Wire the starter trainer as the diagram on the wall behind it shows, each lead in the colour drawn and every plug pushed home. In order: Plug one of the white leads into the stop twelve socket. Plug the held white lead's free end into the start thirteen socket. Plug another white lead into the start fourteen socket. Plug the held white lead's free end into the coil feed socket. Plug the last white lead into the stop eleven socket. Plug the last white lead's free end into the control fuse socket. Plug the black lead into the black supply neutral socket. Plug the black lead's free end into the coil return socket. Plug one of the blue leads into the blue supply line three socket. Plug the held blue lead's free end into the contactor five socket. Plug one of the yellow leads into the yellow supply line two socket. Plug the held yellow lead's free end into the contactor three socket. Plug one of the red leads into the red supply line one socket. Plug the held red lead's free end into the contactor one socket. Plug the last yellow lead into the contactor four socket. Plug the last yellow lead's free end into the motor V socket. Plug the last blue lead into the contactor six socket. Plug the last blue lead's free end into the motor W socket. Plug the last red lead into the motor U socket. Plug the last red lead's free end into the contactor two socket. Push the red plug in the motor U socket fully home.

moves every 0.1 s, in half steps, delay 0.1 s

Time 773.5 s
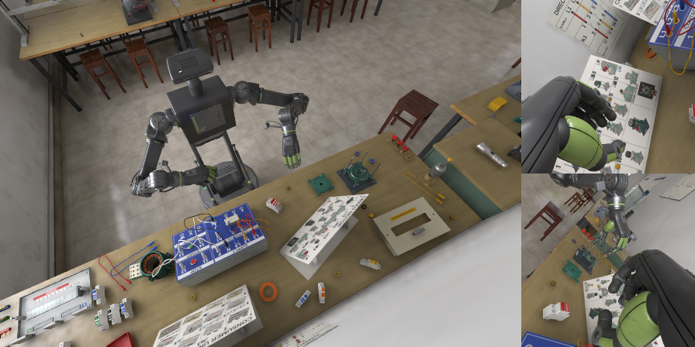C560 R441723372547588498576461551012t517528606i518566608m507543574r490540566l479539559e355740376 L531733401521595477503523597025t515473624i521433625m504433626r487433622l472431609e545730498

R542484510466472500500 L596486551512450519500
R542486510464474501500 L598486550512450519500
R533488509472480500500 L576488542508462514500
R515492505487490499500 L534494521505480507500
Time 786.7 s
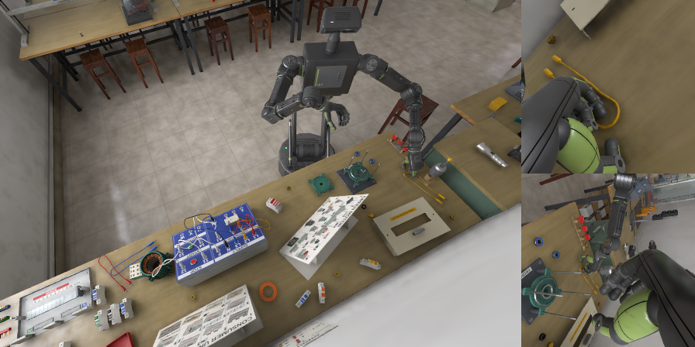C560 R583719438534581452581500558025t515527624i521567626m504567626r488568621l472570610e506729475 L705812426500600500477500597016t517475606i517431607m506457574r490460566l479461559e712747524

L477498530503504501500
L470498539504504500500t501500500i500500501
L469498542504504500500
L468498544505504502500
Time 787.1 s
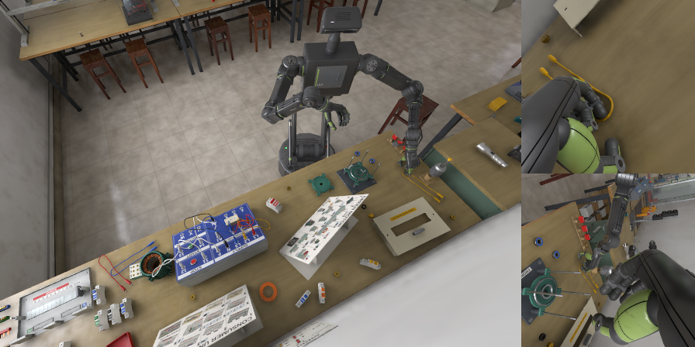C560 R583719438534581452581500558025t515527624i521567626m504567626r488568621l472570610e506729475 L700812433500600502480498598016t517475606i517431608m506457574r490460566l479461559e714745528

L468498544507506502500
L467498542
L467498542504504500500t499500500
L468498544507504502500
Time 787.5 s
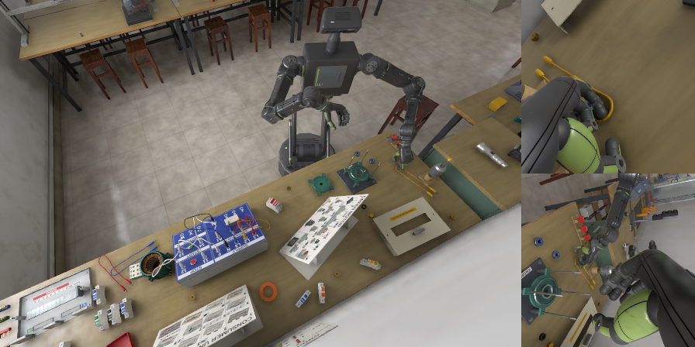C560 R583719438534581452581500558025t515527624i521567626m504567626r488568621l472570610e506729475 L694812441500600505483495598016t517475606i517431608m506457574r490460566l479461559e717742532

L466498545507506502500
L464500546507506502500
L465498548507504502500
L465498550509504501500i499501501
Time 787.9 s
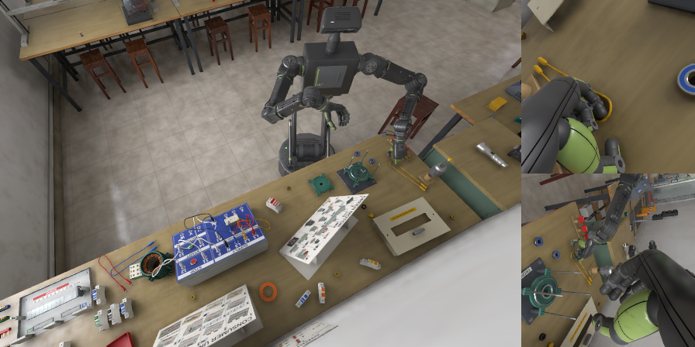C560 R583719438534581452581500558025t515527624i521567626m504567626r488568621l472570610e506729475 L687811450499600510487490599016t517475606i517431608m506457574r490460566l479461559e718739535

L463500550509504501500
L463500550509504501500
L463500550509504501500
L463500550509506501500i500501500
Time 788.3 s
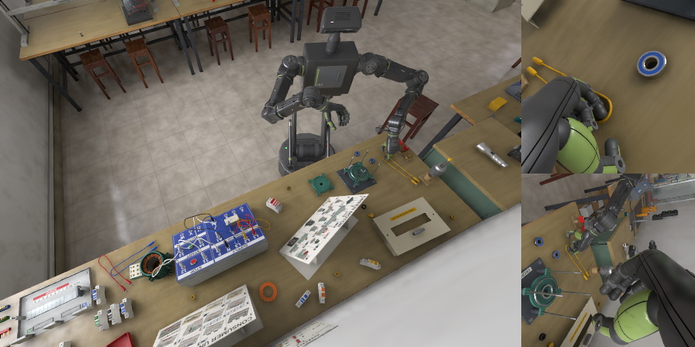C560 R583719438534581452581500558025t515527624i521567626m504567626r488568621l472570610e506729475 L679811460499599515490485598016t517475606i517432608m506457574r490460566l479461559e720736538

L462500553509506501500
L462500553509504501500
L464500552509504501500
L463500550509504501500
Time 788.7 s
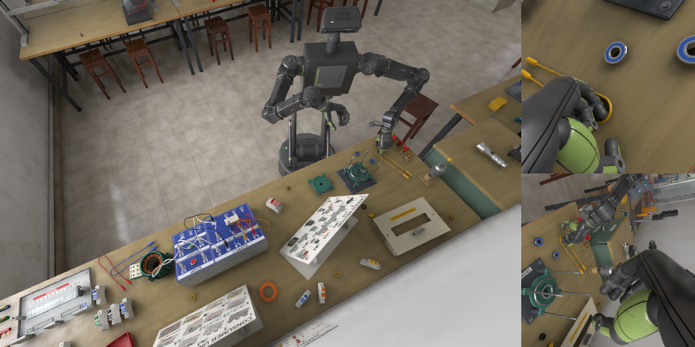C560 R583719438534581452581500558025t515527624i521567626m504567626r488568621l472570610e506729475 L671811471499598520493480598015t517475606i517432608m506457574r490460566l479461559e720734539

L468494544509504501500i499499500
L486466518507506497500
L507434485505508496500
L521424460504516494500i500500499
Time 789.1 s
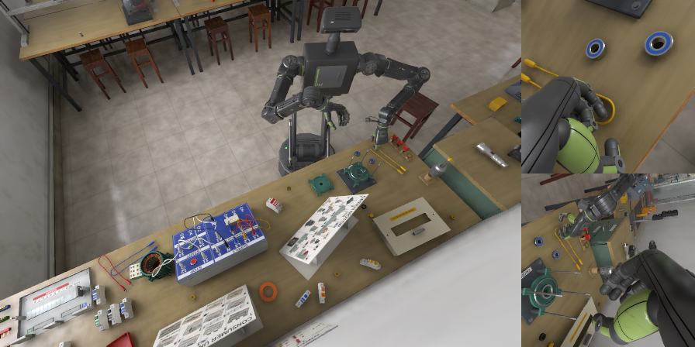C560 R583719438534581452581500558025t515527624i521567626m504567626r488568621l472570610e506729475 L669804475501597525497475597016t517475606i517431608m506457574r490460566l479461559e721731539

L527432447503524492500
L533446434505534490500
L534458432505538492500i500500501
L521476454505526496500
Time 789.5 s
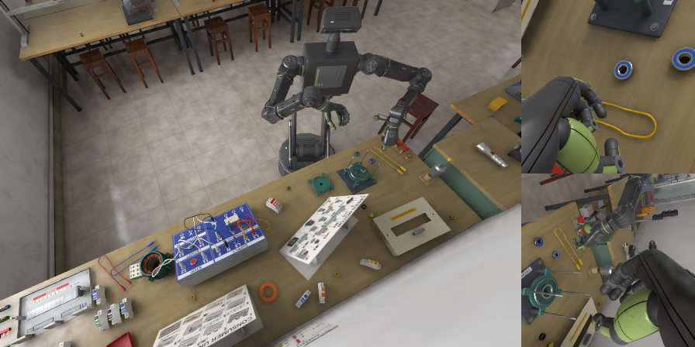C560 R583719438534581452581500558025t515527624i521567626m504567626r488568621l472570610e506729475 L676792462512595528517471594016t517475606i517431607m506457574r490460566l479461559e720733533

L505490485
L499498503499502498500
hold
L502498495498502501500t501496500i501504500
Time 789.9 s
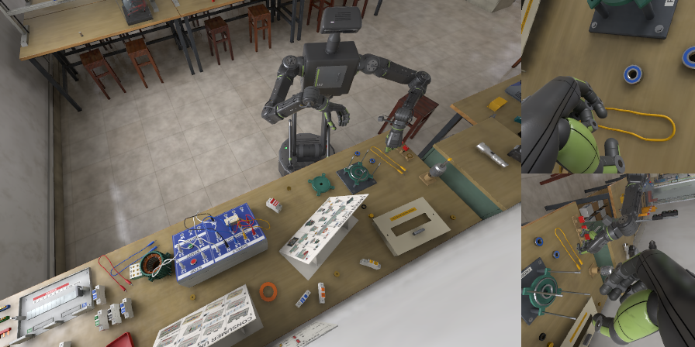C560 R583718438534581452581500558025t515527624i521567626m504567626r488568621l472570610e506729475 L677791460514595528521470593016t517475606i517431608m506457574r490460566l479461559e719734532

L525504454497508503500t500497499i500503498m500500499r500500499l500499500
L552510412495516504500t500496500i500503500m500499500
L566512392494522507500t500499499i500502499
L566514392491526510500t500499500i500501500m500500501
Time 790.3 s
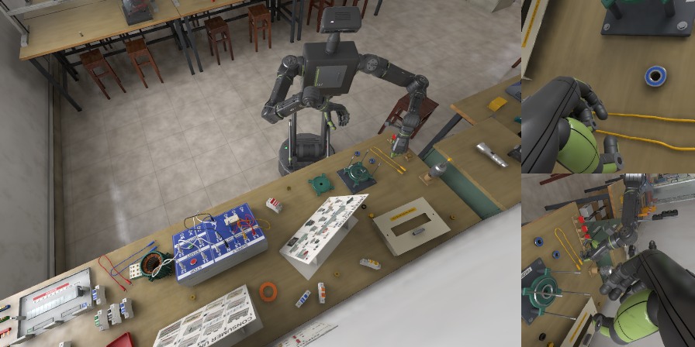C560 R583719438534581452581500558025t515527624i521567626m504567626r488568621l472570610e506729475 L687794444513596525532472591011t517471606i517435608m506456574r490460566l478461559e715740525

L562514399483528513500i500502499m500501500
L560516409478532515500t500501500i500500501m500500501r500500501
L551518427472536517500t500499500i500502500m500500499r501500500
L539520445470534518500t501500500i500500501m500499500
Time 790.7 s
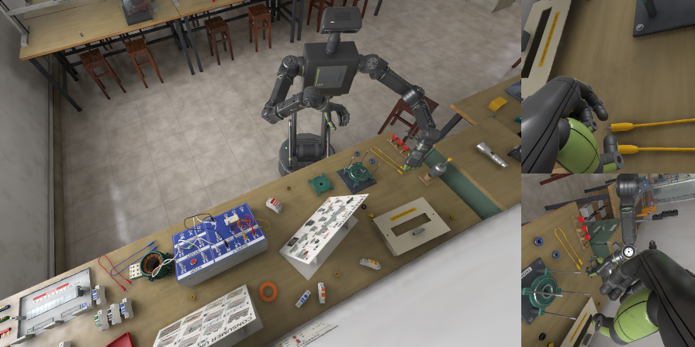C560 R583719438534581452581500558025t515527624i521567626m504567626r488568621l472570610e505729475 L699798424505599509555490583010t517471606i518435608m506457574r490460566l478461559e708746513

L523512470481520512500
L507504491491508504500m500500501r499500500
hold
hold
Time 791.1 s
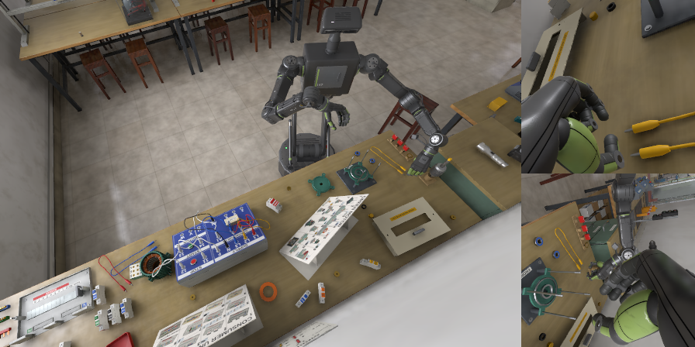C560 R583719438534581452581500558025t515527624i521567626m504567626r488568621l472570610e505729475 L701800420500600500564500577010t518471606i518435608m506457574r490460566l478461559e705748510

hold
L499496503
hold
R496498501
hold
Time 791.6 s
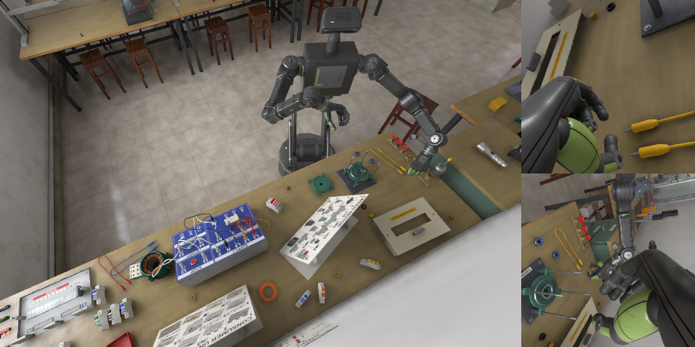C560 R583719438534581452581500558025t515527624i521567626m504567626r488568621l472570610e505729475 L701800420500600500563500577010t518471606i518435608m506457574r490460566l478461559e706748511

hold
hold
L500528489500498500500
L502556478
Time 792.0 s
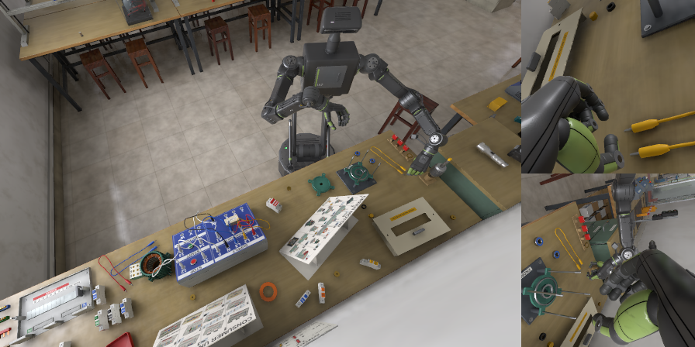C560 R582718438534581452581500558025t515527624i521567626m504567626r488568621l472570610e505729475 L702802419500600500563500578010t518471606i518435608m506457574r490460566l478461559e704749509

L500556483
L499536496
L491518510
L484506521
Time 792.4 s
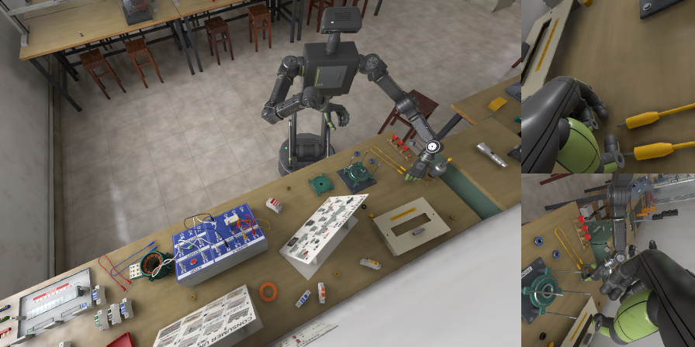C560 R582719438534581452581500558025t515527624i521567626m504567626r488568621l472570610e505729475 L701812417500600500563500578010t518471606i518435608m506457574r490460566l478461559e700752506

L480500527
L481502529
L478502527
L480502527i499500500
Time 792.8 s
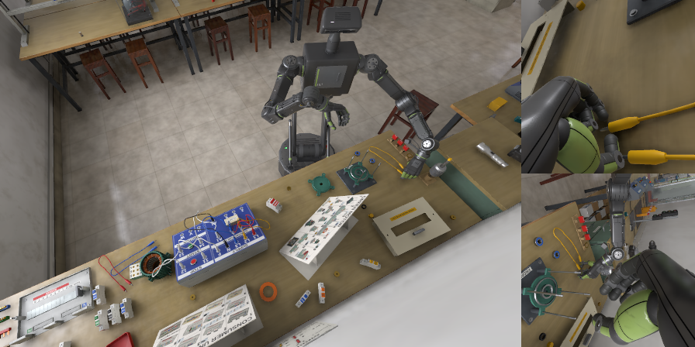C560 R582718438534581452581500558025t515527624i521567626m504567626r488568621l472570610e505729475 L698812422500600499563500578009t518471606i518436608m506457574r490460566l478461559e704753513

L486502518t500500501
Lt499500501i500499500
hold
hold
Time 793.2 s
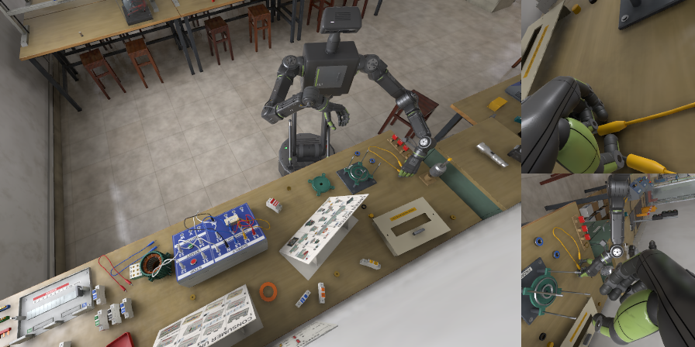C560 R582719438534581452581500558025t515527624i521567626m504567626r488568621l472570610e505729475 L696812424500600499563500578009t517470606i518435607m506457574r490460566l478461559e705753515

hold
hold
hold
Li500500501
Lt500496501i500504501
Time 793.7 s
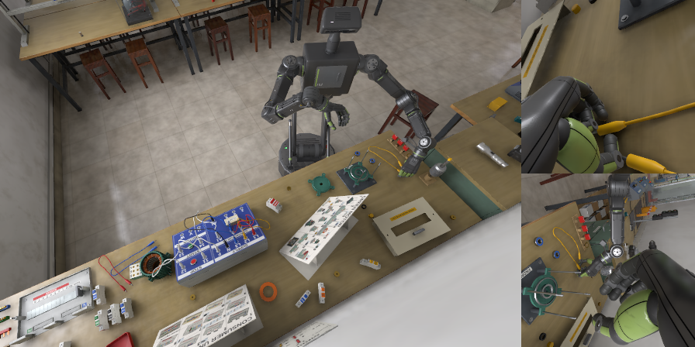C560 R582719438534581452581500558025t515527624i521567626m504567626r488568621l472570610e505729475 L696812424500600500563500578009t517470606i518435607m506457574r490460566l478461559e705753515

Lt500495500
Li500505500
Li500505500
Li500505500
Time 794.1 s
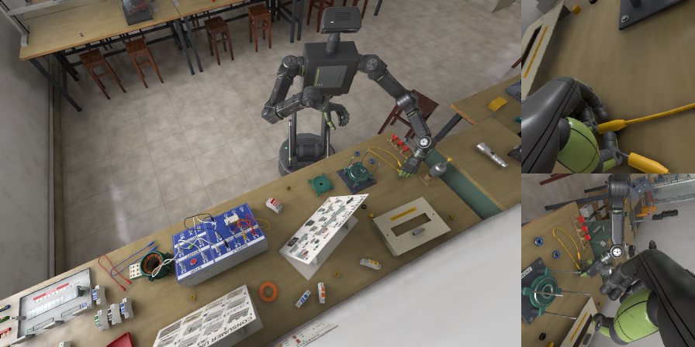C560 R582719438534581452581500558025t515527624i521567626m504567626r488568621l472570610e505729475 L696812424500600499563500578002t517466606i518440607m506457574r490460566l478461559e705753515

Li500502500
Lt500501499i500501499m500500499
Lt501498498i501503498m500500497r500500498l501500498
Lt501496497i501505497r500500497
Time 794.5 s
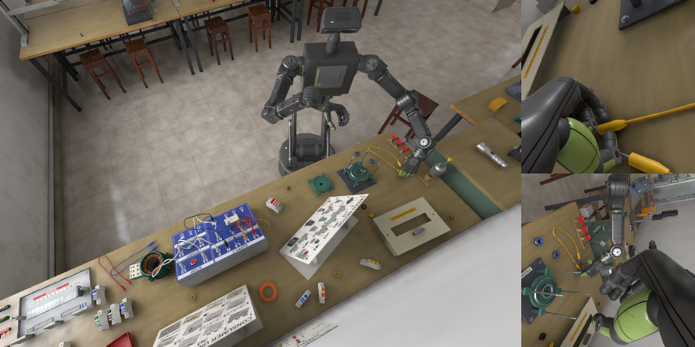C560 R582719438534581452581500558025t515527624i521567626m504567626r488568621l472570610e505729475 L696812424500600499563500578002t517466606i518442607m506457573r490460565l478460559e705754515

Lt501496498i501504498m500500497l501500497
Lt500495498i500505499m500500497r500500497
Lm500500497r500500497l501500498
Lm500500497l500500498
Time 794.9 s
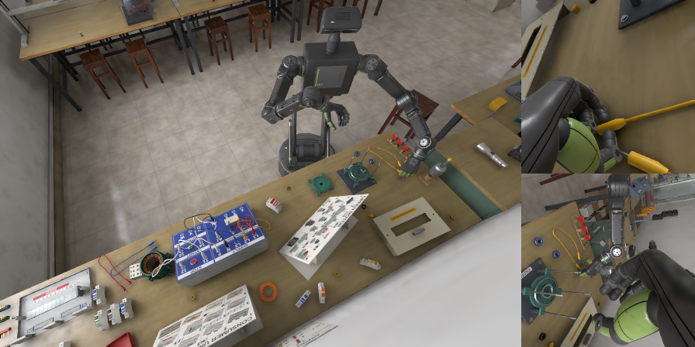C560 R582719438534581452581500558025t515527624i521567626m504567626r488568621l472570610e505729475 L696812424500600500563500578000t518465605i519443607m506456569r490460562l479460556e705754515

Li501505499m500500497r500500497l500500498
L499494503t501493497i501507497m500500497l500500498e506492498
L499476503501498502500t501491496i502509496m500500497r500499497l500499498
L498448501501496504500t501490495m500500497l500499498
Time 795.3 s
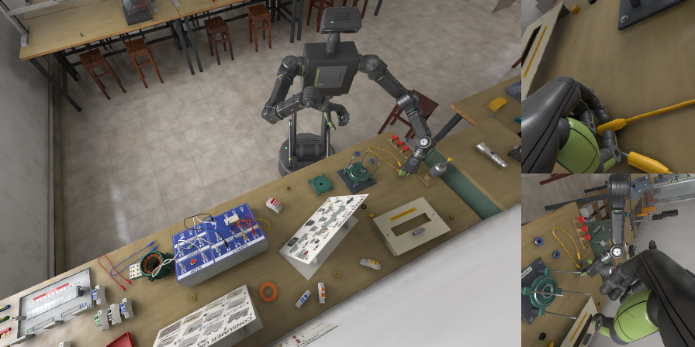C560 R583719438534581452581500558025t515527624i521567626m504567626r488568621l472570610e506729475 L696811425500600500562500578000t518465605i519444607m506456566r490460559l478460553e706752516

L497414499502494506500i502510495m500499498
L496390501504490509500t501490495m500499498r500499499l500499498
L499374503505486513500t501490496m500499499
L501366502506484515500
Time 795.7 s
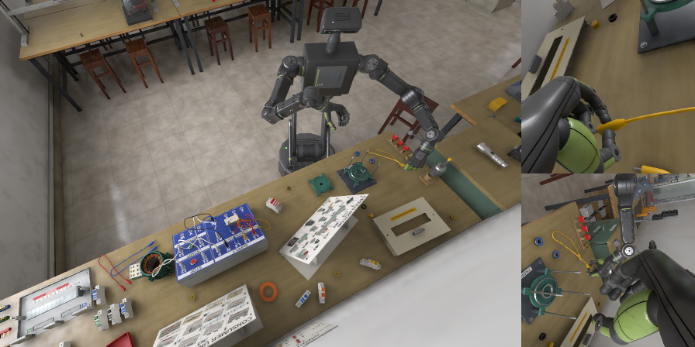C560 R582719438534581452581500558025t515527624i521567626m504567626r488568621l472570610e505729475 L696790424493600502556502583000t518464605i519444607m506455563r490459557l478459551e711745517

L501362502506484515500r500499499
L499360503506484517500
L497360503506482517500
L496362506504480516500
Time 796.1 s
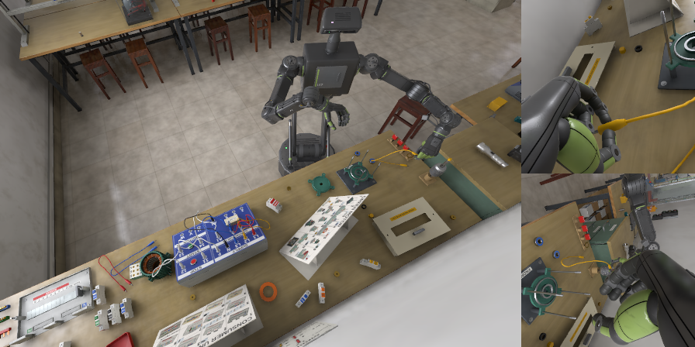C560 R582719438534581452581500558025t515527624i521567626m504567626r488568621l472570610e505729475 L696760425481598504545505589000t518464606i519444608m506455563r490458556l478459551e713736515

L495360508504478516500e505456485
L492362512505478518500e503456484
L489362517505476518500e500458483
L484364521503474518500e499458481
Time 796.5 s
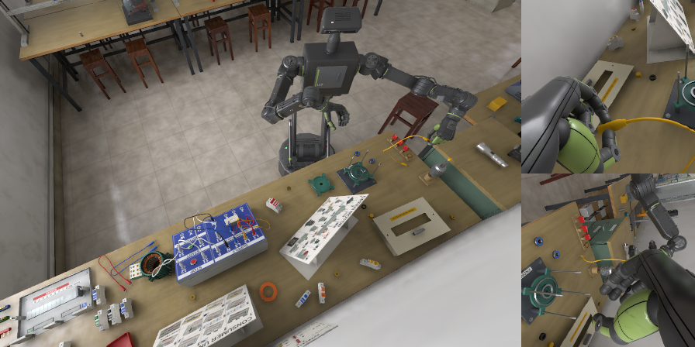C560 R582719438534581452581500558025t515527624i521567626m504567626r488568621l472570610e505729475 L694731427468595502528507596000t518464606i519444608m506455563r490458556l478459551e714727512

L478366527501472519500e500462489
L472370532500472522500e502460493
L462374540500470523500e501468497
L454380547499470526500e502470499
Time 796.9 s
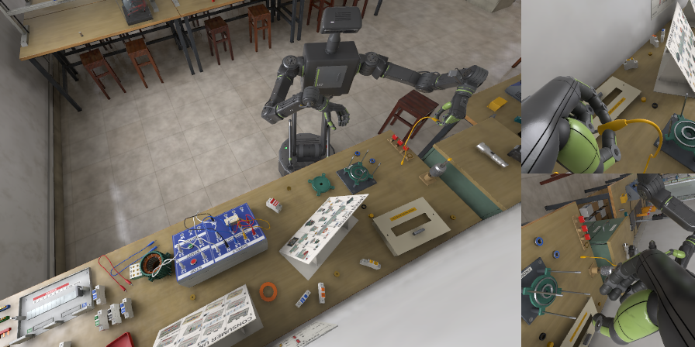C560 R582719438534581452581500558025t515527624i521567626m504567626r488568621l472570610e505729475 L688703433454589494505509599000t517464606i519444608m506455563r490458556l478459551e715718511

L443388552496470529500e503474503
L431396554495470532500e502476499
L418408555495470532500
L406416551494470534500
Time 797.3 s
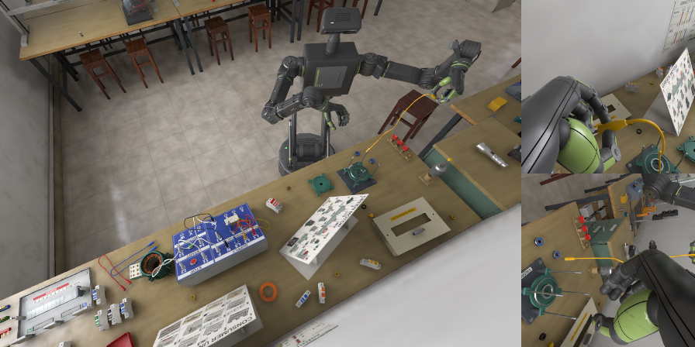C560 R583718438534581452581500558025t515527624i521567626m504567626r488568621l472570610e506729474 L673680443439577478480512597000t517464606i519444608m506455563r490458556l478459551e715713511

L394428542494474534500
L386438532492476535500
L380448517492480535500
L375456503494482534500
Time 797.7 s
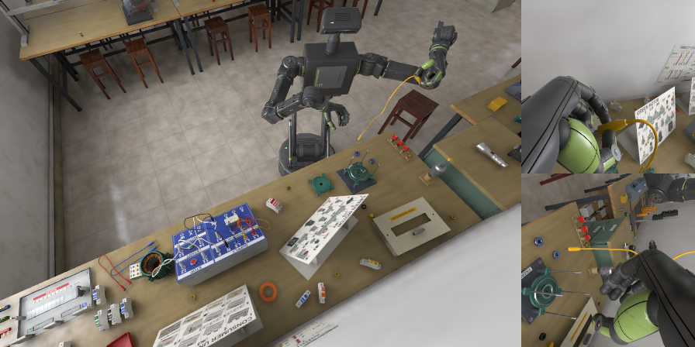C560 R582719438534581452581500558025t515527624i521567626m504567626r488568621l472570610e506729474 L649666448428558462460510591000t517464606i519444608m506455563r490458556l478459551e710708503

L374464484493484533500
L375472470492486529500
L377478457494490528500
L378480448493492526500
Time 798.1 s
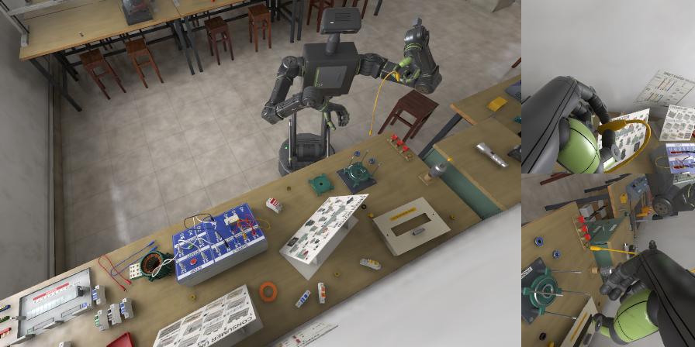C560 R582719438534581452581500558025t515527624i521567626m504567626r488568621l472570610e506729474 L626660443423541452449506586000t517464606i519444608m506455563r490458556l478459551e699703491

L380482443493490526500
L392484447492492524500
L435488469
L480496493498498505500
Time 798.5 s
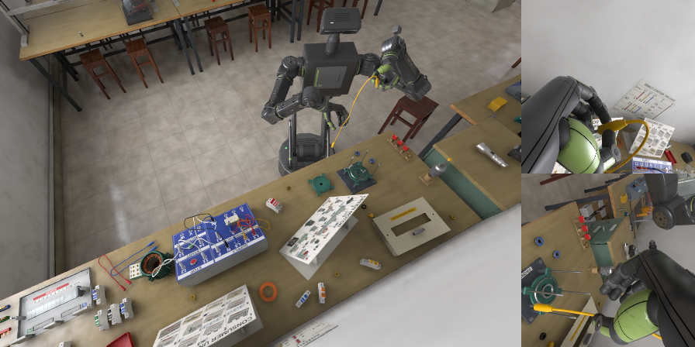C560 R582719438534581452581500558025t515527624i521567626m504567626r488568621l472570610e506729474 L601656430420525446444500583000t517464606i519444608m506455563r490458556l478459551e678700476

Lt502490496i501510494r500499499
L506498504
hold
hold
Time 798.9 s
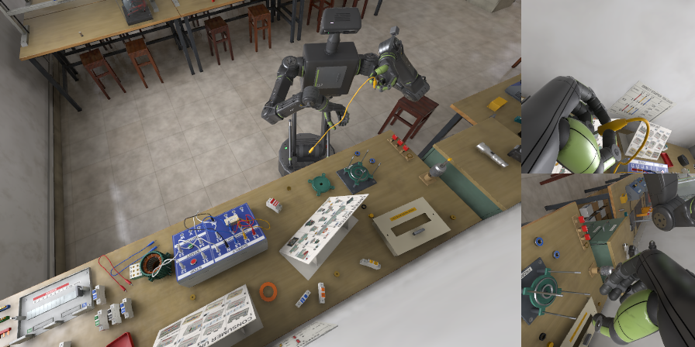C560 R582718438534581452581500558025t515527624i521567626m504567626r488568621l472570610e506729475 L602656430420524445443500582000t518464606i519444607m506455563r490457556l478458551e678700476

hold
hold
hold
hold
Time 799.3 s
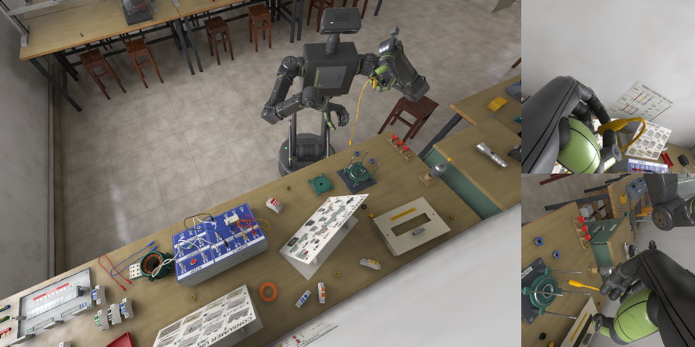C560 R582719438534581452581500558025t515527624i521567626m504567626r488568621l472570610e506729475 L601656430420524445444500583000t518464606i519444607m506455563r490457556l478459551e678700476

hold
hold
hold
hold
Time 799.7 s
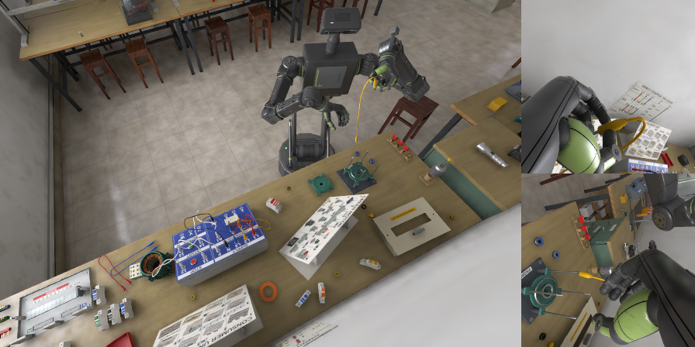C560 R582719438534581452581500558025t515527624i521567626m504567626r488568621l472570610e506729474 L601656430420524445444500583000t518464606i519444607m506455563r490457556l478458551e678700476

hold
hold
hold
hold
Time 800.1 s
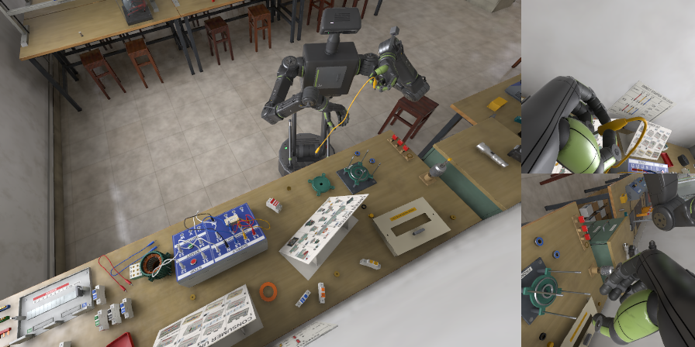C560 R582719438534581452581500558025t515527624i521567626m504567626r488568621l472570610e506729474 L602656430420524445444500583000t518464606i519444607m506455563r490457556l478458551e678700476

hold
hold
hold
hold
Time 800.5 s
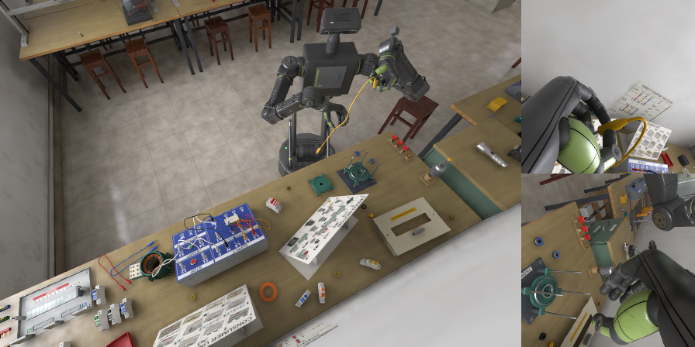C560 R582719438534581452581500558025t515527624i521567626m504567626r488568621l472570610e506729474 L602656430420524445444500583000t518464606i519444607m506455563r490457556l478458551e678700476

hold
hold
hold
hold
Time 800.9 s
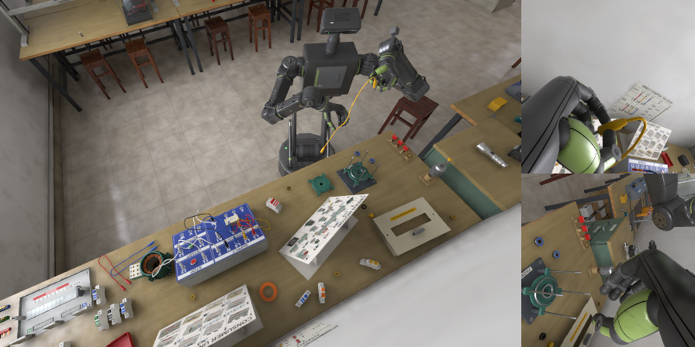C560 R582719438534581452581500558025t515527624i521567626m504567626r488568621l472570610e506729474 L602656430420524445444500583000t518464606i519444607m506455563r490457556l478458551e678700476

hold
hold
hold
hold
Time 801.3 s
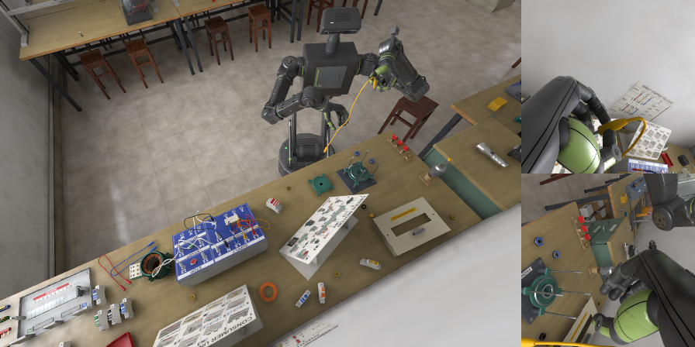C560 R582719438534581452581500558025t515527624i521567626m504567626r488568621l472570610e506729474 L602656430420524445444500583000t518464606i519444607m506455563r490457556l478459551e678700476

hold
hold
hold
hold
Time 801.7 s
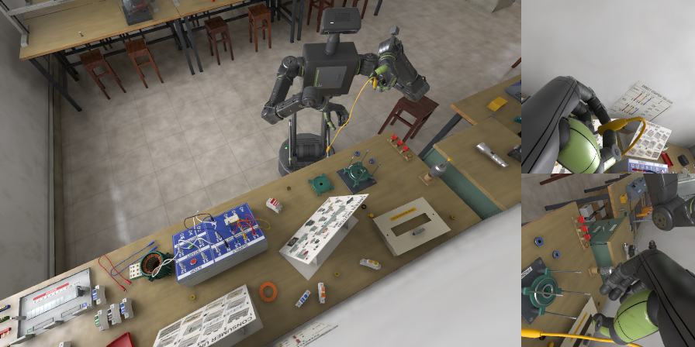C560 R582719438534581452581500558025t515527624i521567626m504567626r488568621l472570610e506729474 L602656430420524445444500583000t518464606i519444607m506455563r490457556l478459551e678700476

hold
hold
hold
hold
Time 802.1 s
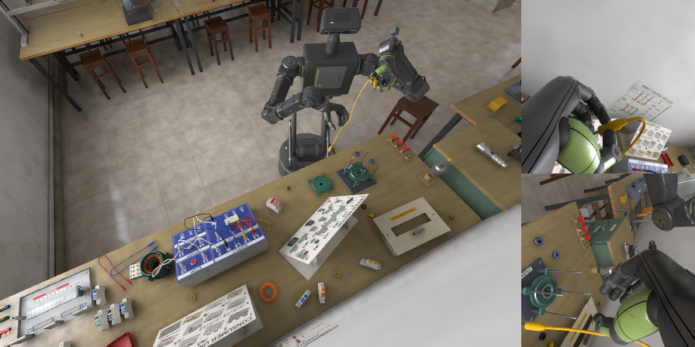C560 R582719438534581452581500558025t515527624i521567626m504567626r488568621l472570610e506729474 L602656430420524445444500583000t518464606i519444607m506455563r490457556l478459551e678700476

B500499500
B500496501
B501492502
B502488503
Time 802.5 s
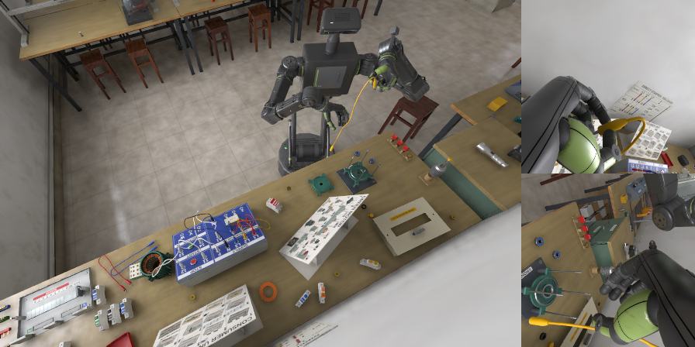C560 R582719438534581452581500559025t515527624i521567626m504567626r488568621l472570610e504729474 L601656430420524445443500582000t518464606i519444607m506455563r490457556l478459551e676700476

B502483505
B502479506
B503474507
B504470508
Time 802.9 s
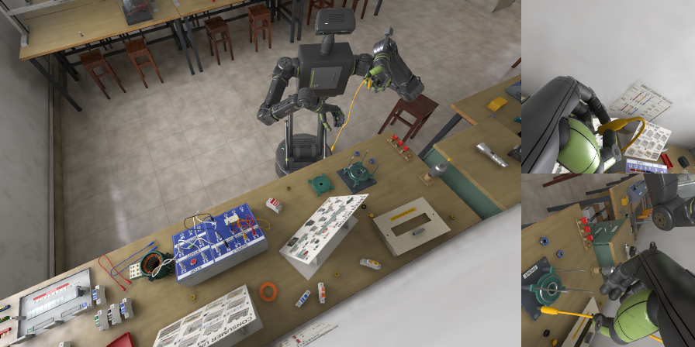C560 R575719437535581453580500560025t515527624i521567626m504567626r488568621l472570610e497729472 L594656429421524444442500581000t518464606i519444607m506455563r490457556l478458551e669700476

B504466509
B505463510
B506459511
B506455512
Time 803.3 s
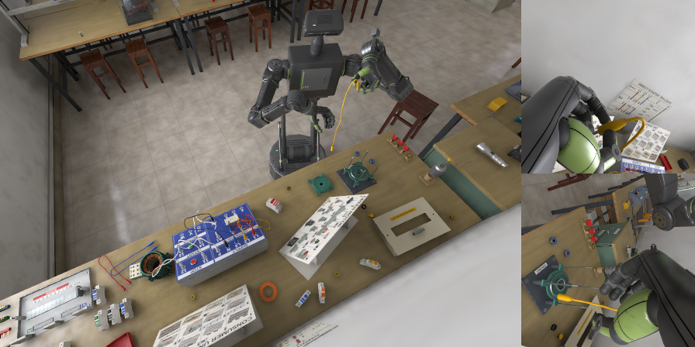C560 R562719434536581454578500562025t515527624i521567626m504567626r488568621l472570610e484729467 L582656427423524441440500580000t518464606i519444607m506455563r490457556l478458551e655700477

B506452513
B506449514
B507445515
B507443515
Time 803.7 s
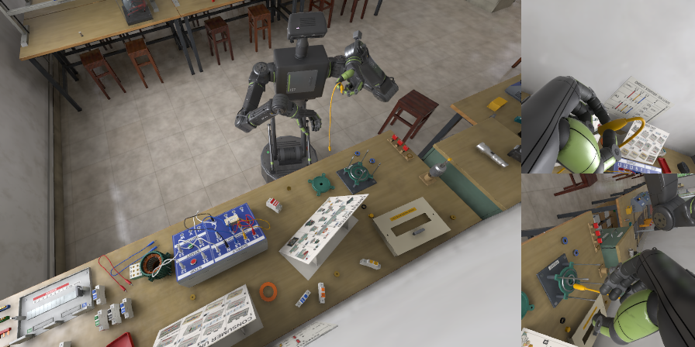C560 R546719431538581456576500566025t515527624i521567626m504567626r488568621l472570610e466729460 L566656424425524438436500577000t518464606i519444607m506455563r490457556l478458551e637700477

B508440516
B508438517
B509436518
B509434518
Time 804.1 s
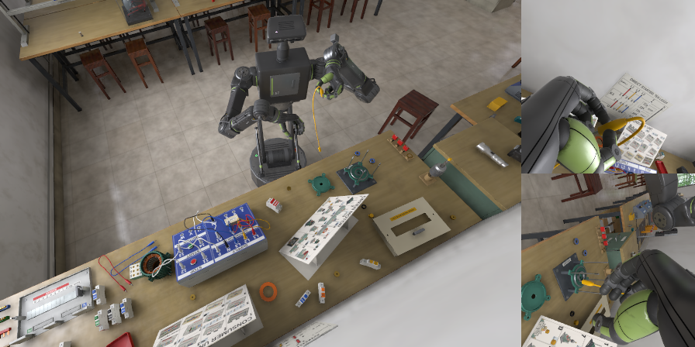C560 R525719425541581458572500569025t515527624i521567626m504567626r488568621l472570610e444729450 L546656419428524434432500574000t518464606i519444607m506455563r490457556l478459551e614700476

B509433518
B509432518
B509430519
B509429519
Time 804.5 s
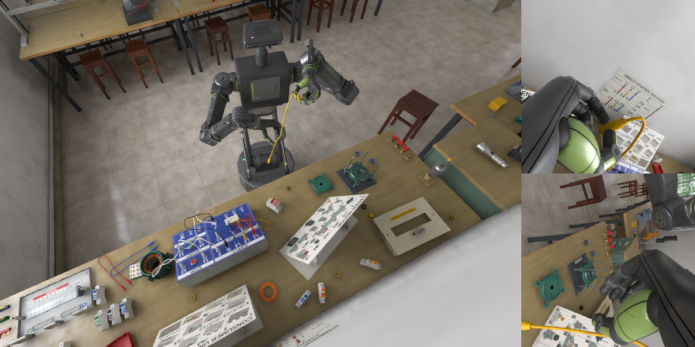C560 R503719418543581460568500573025t515527624i521567626m504567626r488568621l472570610e421729438 L524656413432524431429500570000t518464606i519444607m506455563r490457556l478458551e589700473

B510429519
B510429519
B509429519
B509430519
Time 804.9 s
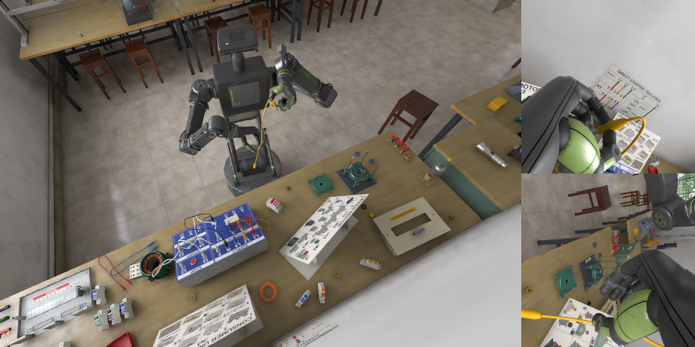C560 R481719408545581462564500577025t515527624i521567626m504567626r488568621l472570610e397729424 L501656405436524427425500566000t518464606i519444607m506455563r490457556l478458551e564700469

B509431519
B509432519
B509433518
B509434518
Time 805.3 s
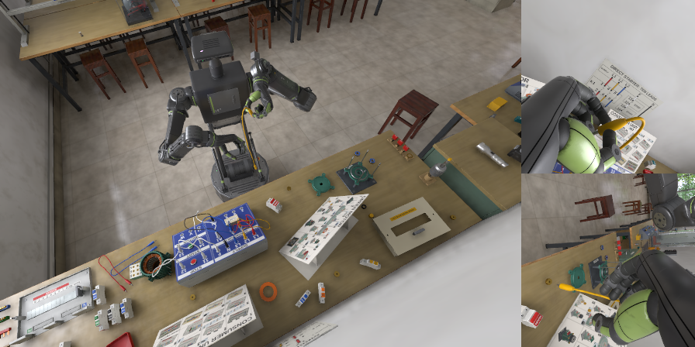C560 R460719399547581465559500580025t515527624i521567626m504567626r488568621l472570610e376729410 L480656397440524423421500561000t518464606i519444607m506455563r490457556l478459551e539700464

B509436517
B508438516
B508441516
B507443516
